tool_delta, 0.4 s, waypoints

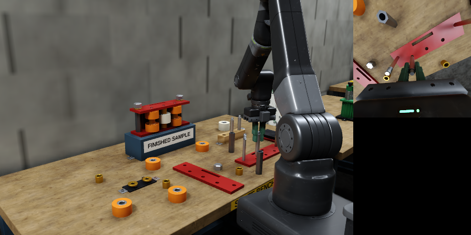R 307 409 1187, 0 100 0, 96 0 29, 15. Base. Camera 504, 0 26 96, 100 1 0

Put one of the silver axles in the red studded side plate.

R500500518500500500485
